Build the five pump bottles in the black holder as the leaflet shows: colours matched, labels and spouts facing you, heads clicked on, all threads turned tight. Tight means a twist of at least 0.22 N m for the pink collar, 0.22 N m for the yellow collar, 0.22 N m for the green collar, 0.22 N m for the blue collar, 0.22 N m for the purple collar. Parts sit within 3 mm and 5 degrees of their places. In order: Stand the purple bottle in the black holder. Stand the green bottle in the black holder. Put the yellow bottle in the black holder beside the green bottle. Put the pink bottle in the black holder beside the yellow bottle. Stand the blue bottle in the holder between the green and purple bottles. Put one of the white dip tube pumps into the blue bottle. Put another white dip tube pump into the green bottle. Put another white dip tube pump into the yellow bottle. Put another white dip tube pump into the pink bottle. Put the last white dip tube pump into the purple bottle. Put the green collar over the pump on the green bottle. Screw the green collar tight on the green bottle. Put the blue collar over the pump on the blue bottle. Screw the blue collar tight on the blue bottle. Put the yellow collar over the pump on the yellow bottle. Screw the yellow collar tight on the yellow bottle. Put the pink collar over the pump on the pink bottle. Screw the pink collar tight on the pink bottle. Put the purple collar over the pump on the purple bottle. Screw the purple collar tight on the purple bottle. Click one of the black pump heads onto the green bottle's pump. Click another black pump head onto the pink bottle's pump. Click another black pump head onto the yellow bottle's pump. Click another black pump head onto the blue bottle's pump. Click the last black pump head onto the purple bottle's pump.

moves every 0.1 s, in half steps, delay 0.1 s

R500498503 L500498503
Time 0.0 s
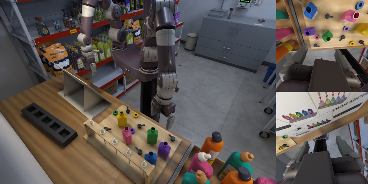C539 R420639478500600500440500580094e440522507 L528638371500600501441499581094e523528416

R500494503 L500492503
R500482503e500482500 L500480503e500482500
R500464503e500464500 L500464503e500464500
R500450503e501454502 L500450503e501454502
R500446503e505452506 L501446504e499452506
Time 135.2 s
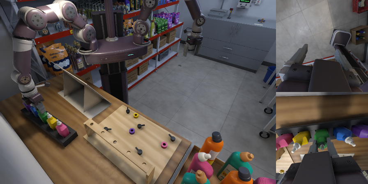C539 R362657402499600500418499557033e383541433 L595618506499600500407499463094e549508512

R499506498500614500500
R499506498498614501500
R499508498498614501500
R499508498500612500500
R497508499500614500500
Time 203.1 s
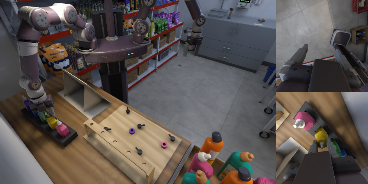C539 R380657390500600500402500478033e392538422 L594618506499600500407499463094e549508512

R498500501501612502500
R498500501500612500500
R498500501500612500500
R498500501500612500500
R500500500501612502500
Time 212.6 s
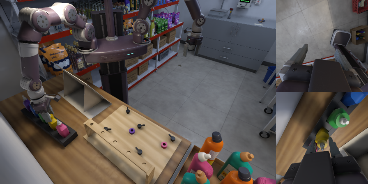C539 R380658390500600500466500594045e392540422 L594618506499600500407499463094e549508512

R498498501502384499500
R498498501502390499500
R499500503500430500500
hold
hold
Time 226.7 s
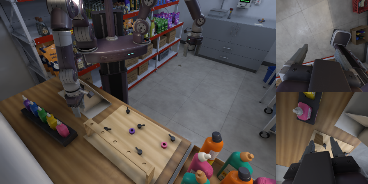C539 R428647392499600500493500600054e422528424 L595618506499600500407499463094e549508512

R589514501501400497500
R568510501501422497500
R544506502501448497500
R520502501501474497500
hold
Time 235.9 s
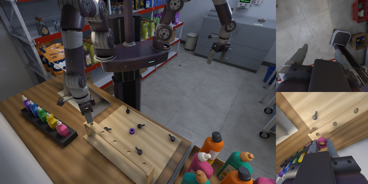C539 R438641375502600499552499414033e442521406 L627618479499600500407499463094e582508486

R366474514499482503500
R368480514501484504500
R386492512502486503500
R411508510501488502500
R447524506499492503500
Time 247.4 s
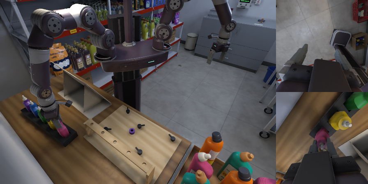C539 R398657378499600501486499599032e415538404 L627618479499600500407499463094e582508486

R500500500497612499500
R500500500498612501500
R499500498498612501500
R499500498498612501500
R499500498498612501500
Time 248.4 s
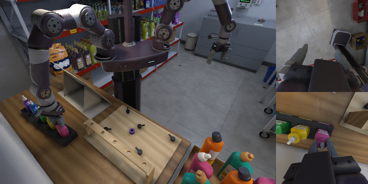C539 R398658378501600501597499476032e414538404 L627618479499600500407499463094e582508486

hold
hold
R498498501499454498513
R498498501499410498500
R498500501497392499500
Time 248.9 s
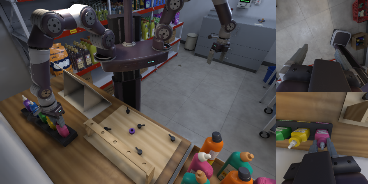C539 R398658378500600501597500478032e414538404 L627618479499600500407499463094e582508486

R498500501497390499500
R498498501500388500500
R501498502500388500500
R501498502499390498500
R501500502499390498500
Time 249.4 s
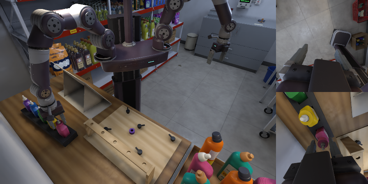C539 R398658378500600500571500571045e414538404 L627618479499600500407499463094e582508486

R498500501500390500500
R499498503500390500500
R501498502500390500500
R501498502499390498500
R499500503499390498500
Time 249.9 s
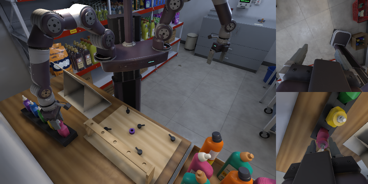C539 R398658378500600500477500597045e415538404 L627618479499600500407499463094e582508486

R498500501500390500500
R498498501500390500500
R501498502500398500500
R501498502500436500500
R501498502500476500500
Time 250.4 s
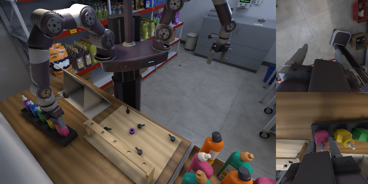C539 R398658378500600500406500534045e414538404 L627618479499600500407499463094e582508486

R498498501500496500500
hold
R500500500500508500480
R501500502500544500500
R501498502500584500500
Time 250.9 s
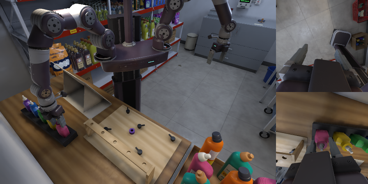C539 R398658378500600500403500525043e414538404 L627618479499600500407499463094e582508486

R499498503500604500500
R499500503500608500500
R501500502500608500500
R500498500500608500490
R500498500500608500500
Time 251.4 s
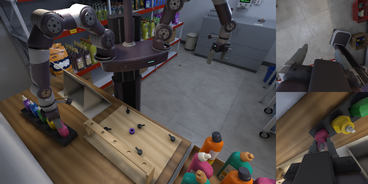C539 R398658378500600500458500591033e414538404 L627618479499600500407499463094e582508486

R500500500500608500500
R502500499498608501500
R502500499498608501500
R502500499498608501500
R500500500498608501500
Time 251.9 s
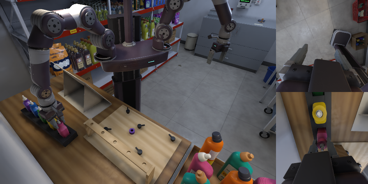C539 R398658378500600501554499584033e414538404 L627618479499600500407499463094e582508486

R499500498498608501500
R499500498498602501500
R499500498498576501500
R500500500498544501500
R498500501498520501500
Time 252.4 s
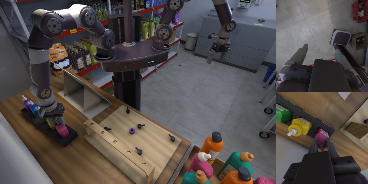C539 R398658378501600500599499511033e414538404 L627618479499600500407499463094e582508486

hold
hold
R500500500500460500512
R500500500500420500500
R500500500498404501500
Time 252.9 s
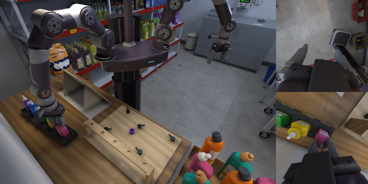C539 R398658378501600500599499512044e414538404 L627618479499600500407499463094e582508486

R498498501498404501500
R499498503500404500500
R501498502500404500500
R501498502499404498500
R499498503499402498500
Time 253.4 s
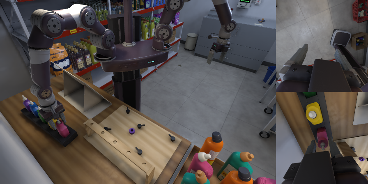C539 R398658378500600500553500585045e414538404 L627618479499600500407499463094e582508486

R499498503500402500500
R499500503500410500500
R500500500500444500500
R500498500500480500500
hold
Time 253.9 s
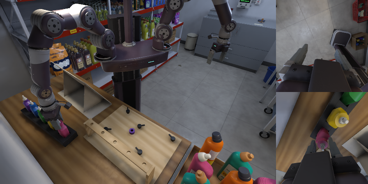C539 R398658378500600500479500598045e414538404 L627618479499600500407499463094e582508486

hold
R499500503500546500480
R499500503500594500500
R501500502500614500500
R501500502500614500500
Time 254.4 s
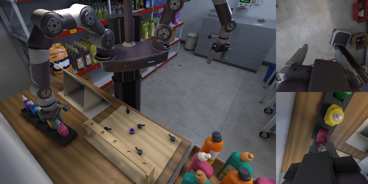C539 R398658378500600500510500600033e414538404 L627618479499600500407499463094e582508486

R501500502500614500500
R500500500500614500500
R500498500500614500500
R500498500500608500500
R500498500500578500500
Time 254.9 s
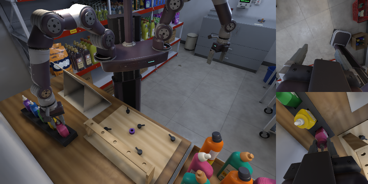C539 R398658378500600500591500541033e414538404 L627618479499600500407499463094e582508486

R500498500500546500500
R500498500498520501500
hold
hold
R500498500499452498512
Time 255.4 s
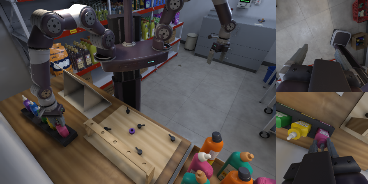C539 R398658378500600500600500502033e414538404 L627618479499600500407499463094e582508486

R500498500499406498500
R501500502499386498500
R501500502499384498500
R499498503500382500500
R499498503500382500500
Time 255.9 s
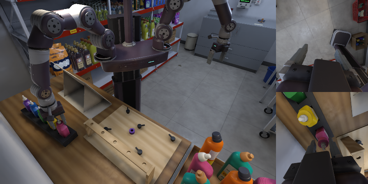C539 R398658378501600500571499570045e414538404 L627618479499600500407499463094e582508486

R501498502499384498500
R501498502499384498500
R498498501500384500500
R498500501500384500500
R500500500499384498500
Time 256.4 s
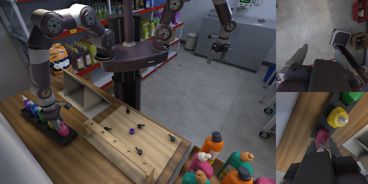C539 R398658378500600500472500596045e414538404 L627618479499600500407499463094e582508486

R501498502499384498500
R499498503500384500500
R499498503500392500500
R501500502500430500500
hold
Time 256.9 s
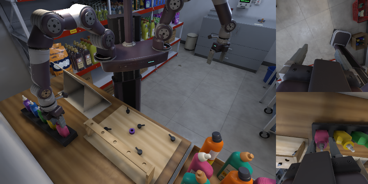C539 R398658378500600500403500523045e414538404 L627618479499600500407499463094e582508486

R498498501500496500500
R498498501
hold
R501498502500508500480
R501498502500546500500
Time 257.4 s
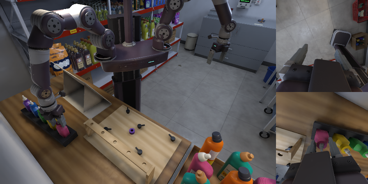C539 R398658378500600500401500512045e414538404 L627618479499600500407499463094e582508486

R501498502500588500500
R501500502500610500500
R501498502500612500500
R501498502500612500490
R500498500500612500500
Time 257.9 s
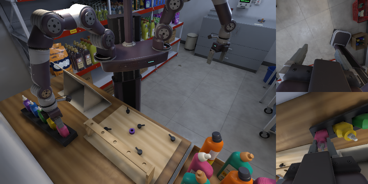C539 R398658378500600500434500576033e414538404 L627618479499600500407499463094e582508486

R500498500500612500500
R500498500498614501500
R500498500498614501500
R500498500498612501500
R500498500498614501500
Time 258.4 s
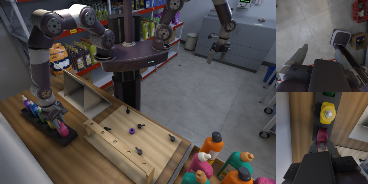C539 R398658378500600501531499595033e414538404 L627618479499600500407499463094e582508486

R500498500498614501500
R500498500498614501500
R500498500500610500500
R498498501500582500490
R499498503500546500500
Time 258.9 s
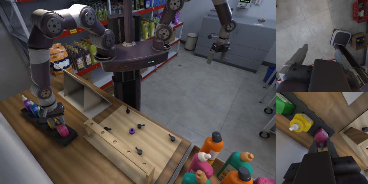C539 R398658378501600500597499523032e414538404 L627618479499600500407499463094e582508486

R501498502498520501500
hold
R500498500500504500500
hold
hold
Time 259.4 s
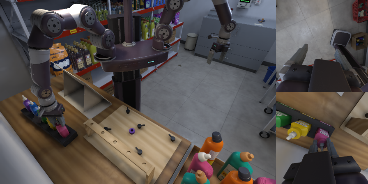C539 R398658378500600500600500503032e414538404 L627618479499600500407499463094e582508486

hold
R501500502500502500522
hold
hold
hold
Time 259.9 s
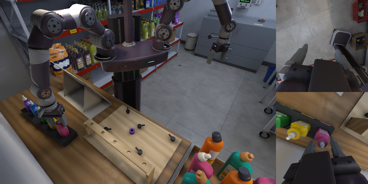C539 R398658378501600500600499502054e414538404 L627618479499600500407499463094e582508486

R498490501
R498478501
R499460503
R501444502
R511440502500492500500
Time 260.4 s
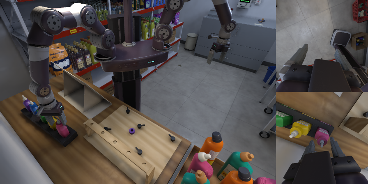C539 R398654378500600500600500502054e415535405 L627618479499600500407499463094e582508486

R532448505500476500500
R566468510500452500500
R602492510500428500500
R625510512502408499500
R634518515502398499500
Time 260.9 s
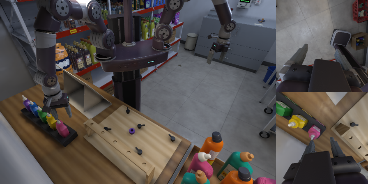C539 R411644379500600499594501534054e425524408 L627618479499600500407499463094e582508486

R635522517501392497500
R635522517501390497500
R634524518501390497500
R631528517501388497500
R625534516501388497500
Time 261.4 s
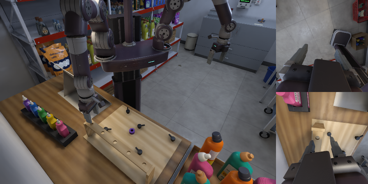C539 R446649384499600500525500597054e447525404 L627618479499600500407499463094e582508486

R623542513501388497500
R622548511499388496500
R619556513502388496500
R609562513501396497500
R598566510501408497500
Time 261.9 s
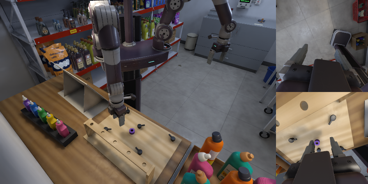C539 R479661387499600500431499572054e473535401 L628618479499600500407499463094e582508486

R570564509499434496500
R535556506499466496500
R509538503
R498518501499498498500
hold
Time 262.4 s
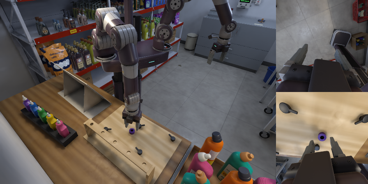C539 R494676389500600501405499530054e486550400 L628618479499600500407499463094e582508486

hold
hold
hold
hold
R498498501
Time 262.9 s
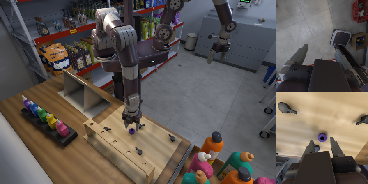C539 R494676389500600500405500530054e486550400 L628618479499600500407499463094e582508486

hold
hold
R496518501
R494536499
R494542499
R496534498e497536499 Le500498500
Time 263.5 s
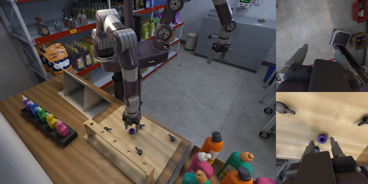C539 R493680389500600500405500530054e486554399 L628618479499600500407499463094e582508486

R497520499
hold
hold
hold
hold
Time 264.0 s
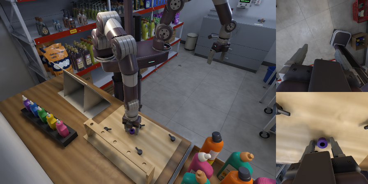C539 R493685389500600500405500530054e486559398 L628618479499600500407499463094e582508486

R498500501500500500460
R497500502500500500460
R497498502500500500460
R497498502500500500490
R498494501500500500490
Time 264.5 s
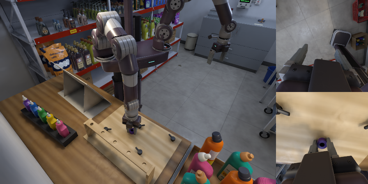C539 R493685389500600500405500530032e486559398 L628618479499600500407499463094e582508486

R496474501500500500490
R489452502500498500500
R462436511500492500500
R432430516500486500500e442432514
R402430521502482499500e417434523
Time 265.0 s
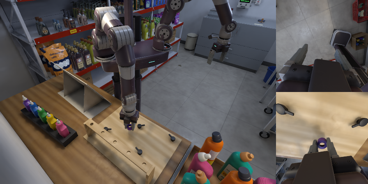C539 R488675390500600499404500526032e483550400 L628618479499600500407499463094e582508486

R385436525503478501500e401440536
R378440529503476501500e399444540
R377442530501476502500e400444541
R377440528501474502500e404444539 Le504498499
R377444530501472502500e408448541 Le500502500
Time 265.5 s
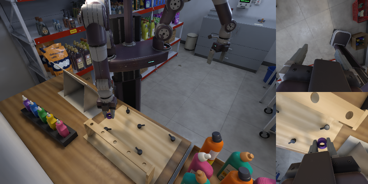C539 R458658396501600499400501506032e458534408 L627618479499600500407499463094e582508486

R374446530501470502500e413456550
R372452531501468502500e416460547 Le500500500
R369460533501464502500e421468540 Le500502500
R367468534502462503500
R366476533502458503500
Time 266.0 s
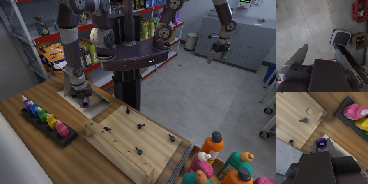C539 R426645403502600499403501476032e435522420 L627618479499600500407499463094e582508486

R365478531502456503500
R364480534502454503500
R364480534502452503500
R363482532502450503500
R363482532501450502500
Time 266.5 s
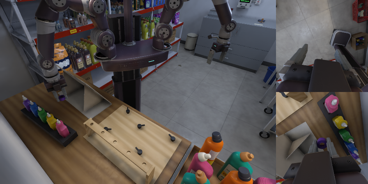C539 R391640410501600500421501439032e417521430 L627618479499600500407499463094e582509486

R363484532501448502500
R365484531499446503500
R365486531499446503500
R365486531499446503500
R365488531499444503500
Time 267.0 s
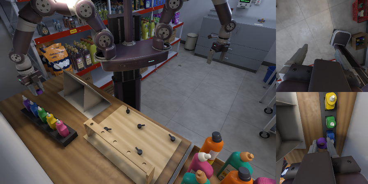C539 R355636418502600500458500409032e400527436 L627618479499600500407499463094e582508486

R369492530499444503500
R387504528501452504500
R412518522501462504500
R448530512499476503500
R477536505
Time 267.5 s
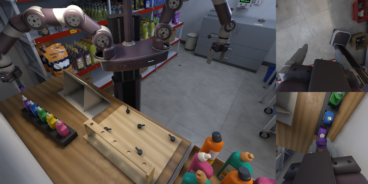C539 R327637424501600500499500400032e384542440 L627618479499600500407499463094e582508486

R494524502499496503500
hold
hold
hold
hold
hold
